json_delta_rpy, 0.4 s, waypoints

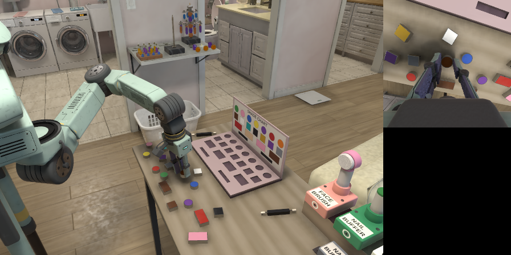R 593 -140 887, 15 1 -99, 4 -100 0, 26. Base. Camera 201 -755 1492, 49 70 -52, 81 -59 -3

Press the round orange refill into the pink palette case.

{"arm": {"position": {"x": 43.6, "y": -33.7, "z": 26.9}, "rotation": {"roll": -0.1, "pitch": 0.2, "yaw": 0.1}, "grip": 0.12}, "base": {"forward": -0.2, "left": 0.1, "turn_left": 0.0}}
